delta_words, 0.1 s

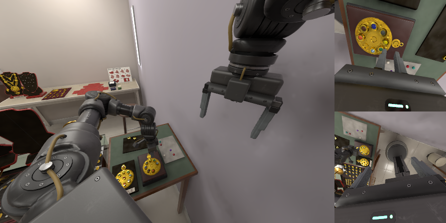R 147 176 216, 0 100 0, 78 0 -62, 110. L -99 618 440, 0 100 0, -33 0 94, 22. Base. Camera 715, 0 56 83, 100 0 0

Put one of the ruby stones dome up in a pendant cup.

R down 1 away 3 tipaway 0 L right 18 away 46 cw 3 B500500500
